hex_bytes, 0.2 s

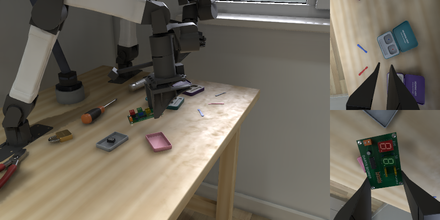R -37 357 769, 11 99 -6, -25 8 96, 59. L 36 297 1057, -8 87 -48, -54 37 76, 20. Camera 441, -1 42 91, 100 2 0

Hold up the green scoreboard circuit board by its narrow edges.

7228EC7DE7ED7C99C158C8C27C384A8548966CBBA5
